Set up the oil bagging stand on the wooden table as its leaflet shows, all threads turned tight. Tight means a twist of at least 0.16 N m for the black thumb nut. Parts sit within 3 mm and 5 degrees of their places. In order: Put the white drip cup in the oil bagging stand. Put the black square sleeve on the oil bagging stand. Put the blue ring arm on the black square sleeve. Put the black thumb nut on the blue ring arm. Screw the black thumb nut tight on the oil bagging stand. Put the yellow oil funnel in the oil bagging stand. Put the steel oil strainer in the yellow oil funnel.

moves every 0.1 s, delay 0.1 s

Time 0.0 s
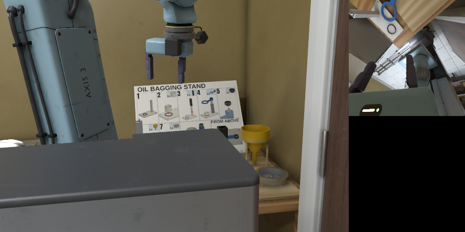C513 R499520421494598516590513459072e460471342

hold
B500505500
B500517500
B500532500
B500545500
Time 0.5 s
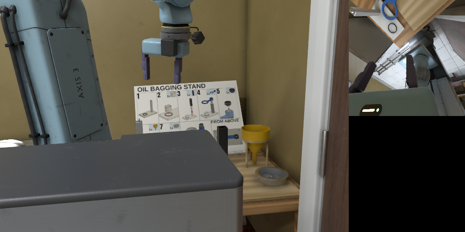C513 R495520420493598516590513459072e457471342

B500550500
B500548500
B500541500
B500527500
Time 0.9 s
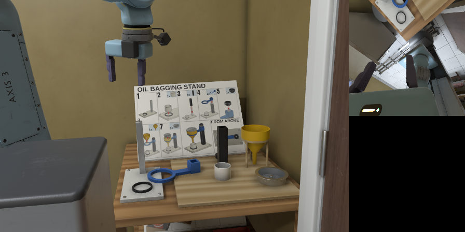C513 R474520418494598516590513459072e437471340

B500511500
hold
hold
hold
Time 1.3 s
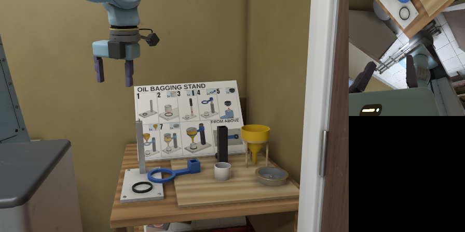C513 R469520418494598516590513459072e430471339

hold
hold
R507507503501500499500
R516514508502501498500
R526523513503501497500
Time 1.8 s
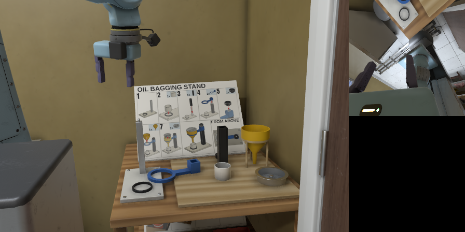C513 R471522418495598517590512459072e431471341

R532529515504501496500
R537532517505502496500
R540533518505502495500
R542534520505502495500
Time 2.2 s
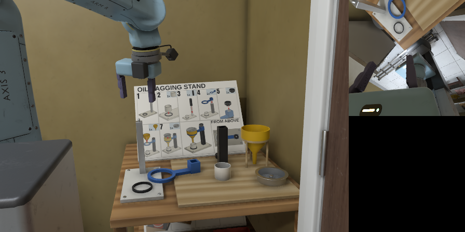C513 R485534425500597523590510457072e441470349

R542534520505502495492
R542532520506502495500
R541532520506502495500
R542533520505502495500
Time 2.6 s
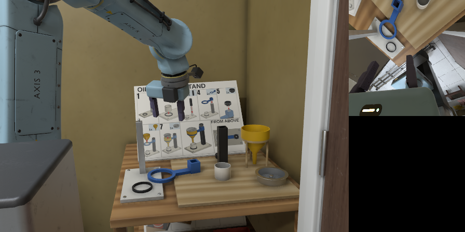C513 R501547433507596529589507455064e451472356

R541533519505502495500
R540534518506502494500
R539537518506502494500
R535536517505502495500e535516521
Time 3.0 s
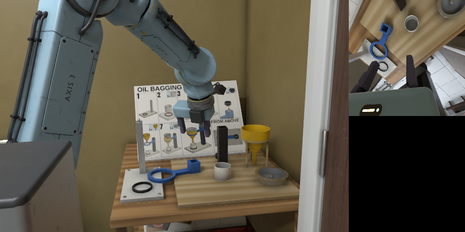C513 R519562441515592535588503453064e466476367

R532534515504502496500
R527529513504502496500
R520525511503501497500
R512519507502501498500
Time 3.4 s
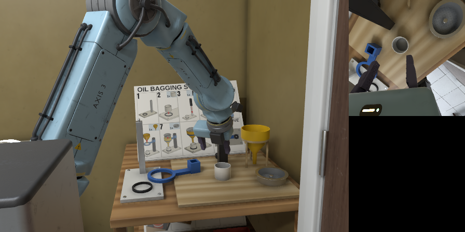C513 R533577448522589540587501450064e479483376

R507514505
R503507503501500499500
hold
R500500499
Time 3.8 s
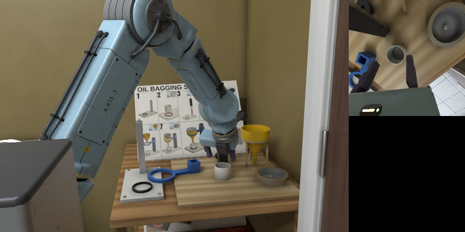C513 R536583450524588541586500449064e484487379

hold
hold
hold
R500510502e500504508
R500519505e504508514
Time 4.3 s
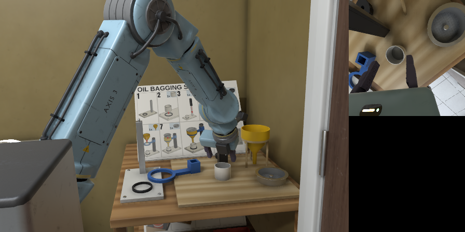C513 R536583450524588542586500449064e484487379

R500524507e508511514
R500523505
R498519505
R497512505
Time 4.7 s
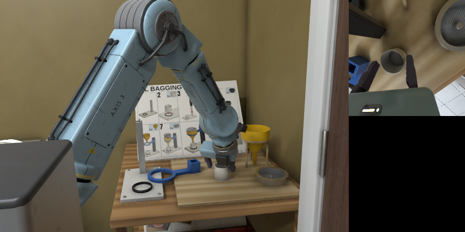C513 R536593453524588541586500449064e487491385

R498506503
hold
hold
R500500499500500500476
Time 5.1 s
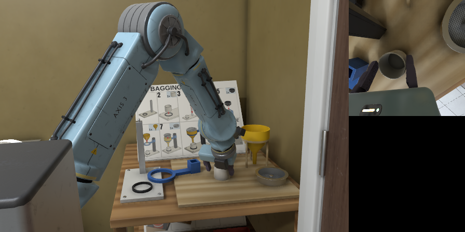C513 R536596454524588541586500449064e488493387

hold
hold
hold
hold
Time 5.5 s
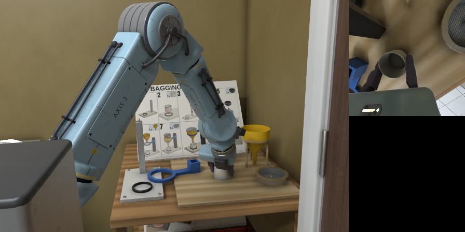C513 R536596454524588541586500449048e488492387

hold
hold
hold
R500491500
R497483500500499500500
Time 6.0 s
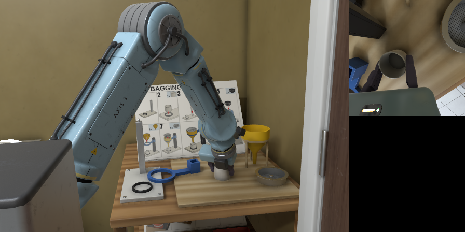C513 R536596454524588541586500449048e488492387

R487481498500498500500
R476484496500496500500
R463488493500494500500
R453492491500493500500
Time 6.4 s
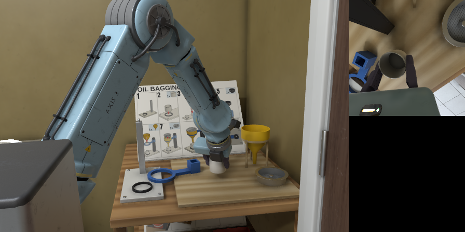C513 R528588452523588543588500453048e480486382

R447495490500492500500
R446497490499492500500
R445498489499492501500
R444499490500492501500
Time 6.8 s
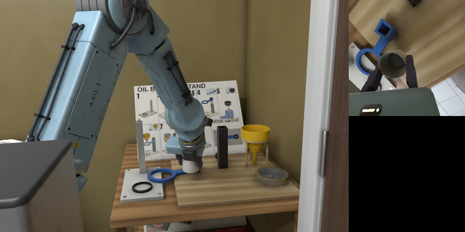C513 R505586448518588545593500464048e469480376

R448501490500492500500
R450502491500493500500
R458505492500494500500
R468508493500495501500
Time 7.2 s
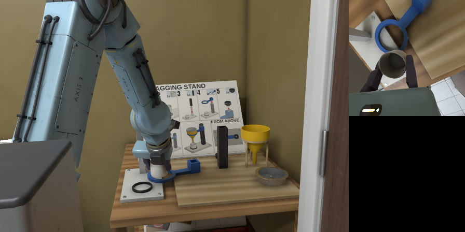C513 R483586444513588546597500474048e460476373

R479510496500497501500
R489509498500498500500
R495506500
R499503500
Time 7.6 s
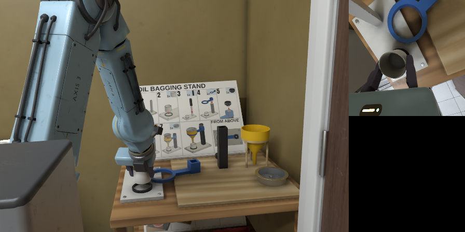C513 R475590442510588547598500479048e461477374

hold
hold
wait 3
R500501500
R500503499
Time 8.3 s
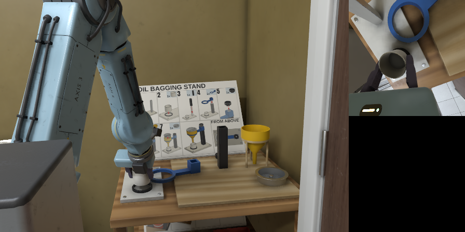C513 R475591442510588547598500479048e461477374

R501504498
R501505498
R500505499
R500505500
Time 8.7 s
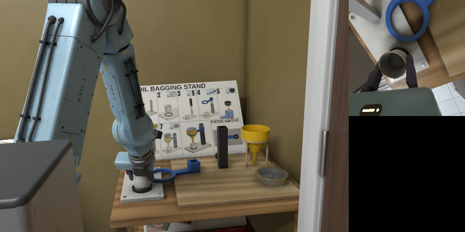C513 R475593442510588547598500479048e463478376

R500504500
R500504500
R500505500
R500505500
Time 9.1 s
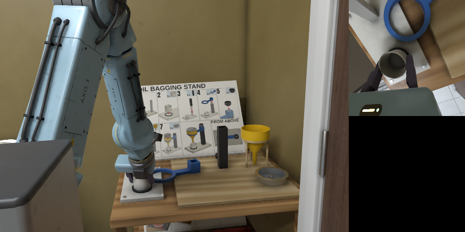C513 R475595442510588547598500479048e465479377

R500505500
R500500500
hold
R500500500
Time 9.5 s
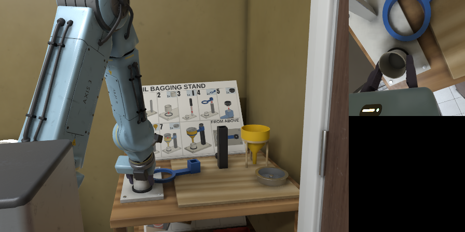C513 R475595442510588547598500479048e466479377

hold
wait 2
R500500500500500500512
hold
hold
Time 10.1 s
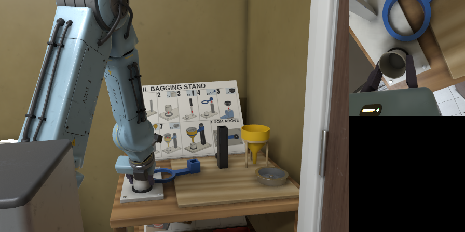C513 R475595442510588547598500479050e465479377

hold
hold
hold
R501491498
R502483496
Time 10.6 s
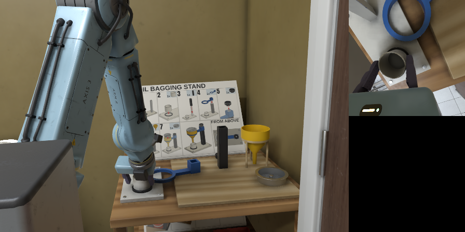C513 R475595441510588547598500479060e465479377

R503477495
R505476497500499500500
R512475503501498499500
R522475510501497499500
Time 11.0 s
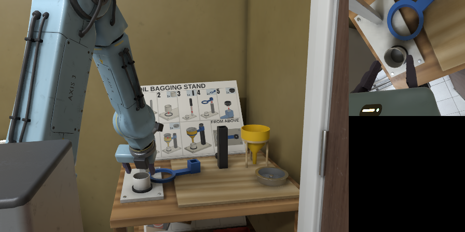C513 R477585440510588547598500480060e460475369

R531476516500496500500
R538476520500495500500
R541477522501494500500
R542477522501494500484
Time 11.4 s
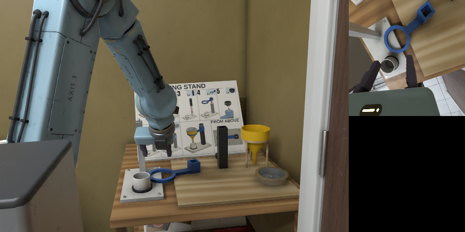C513 R491574447507587549599500487060e462475366

R541478521501495500500e525508505
R541479522501495500500
R542480522501495500500
R542480523501495500500
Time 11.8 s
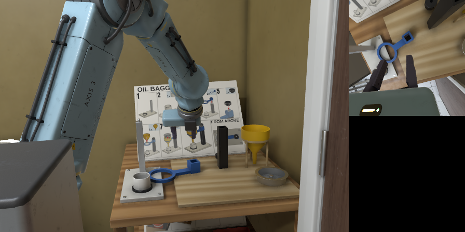C513 R509564457503586550600500495044e473478368

R542480522501495500500
R541481521501495500500
R537484519501495499500e527518513
R533488517500496499500e525519512
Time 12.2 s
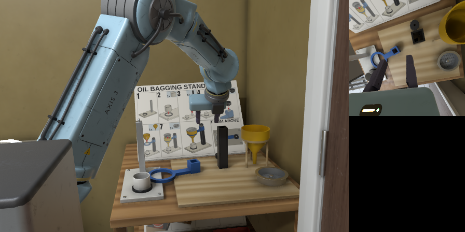C513 R529555467498586551600500504044e487487375

R527495514500497500500
R520501513501498500500
R513506509501499500500
R505508505
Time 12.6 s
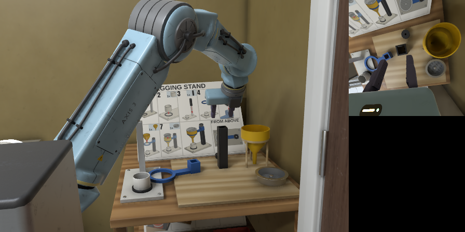C513 R538555472496586551600500507044e494493379

R501506503
hold
R500501500
hold
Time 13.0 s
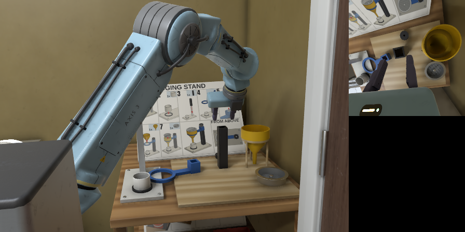C513 R538557473496586551600500507044e496494380

hold
R499509503500499500500
R498519507
R497525509
R497523508
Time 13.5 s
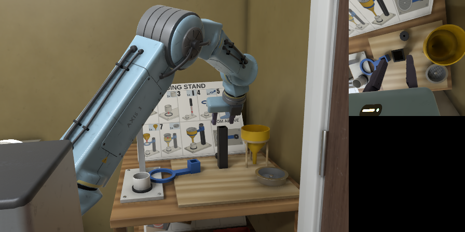C513 R538563475496586551600500508044e497497383

R496519505500499500500
R496513504
R497506502
hold
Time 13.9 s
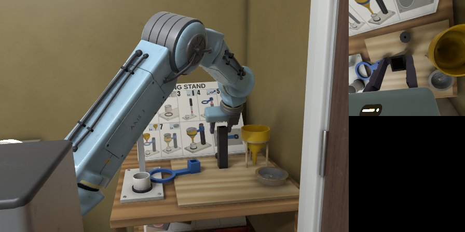C513 R536569477495586551600500509044e498498385

hold
R500500500501500500476
hold
R500500499500500500500
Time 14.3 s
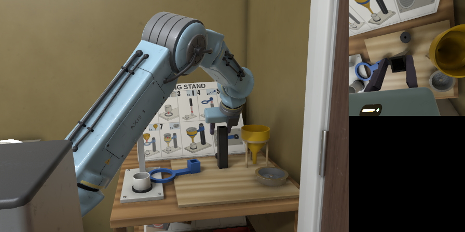C513 R536570477495585552600500509039e498498384

hold
hold
hold
hold
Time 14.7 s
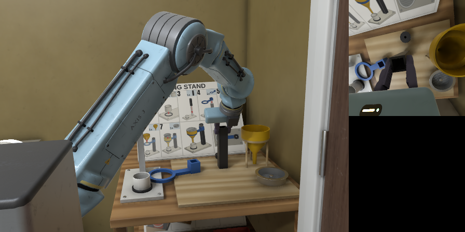C513 R536570477495586552600500509028e498498384

R500500501500500500490
hold
R500500500
hold
hold
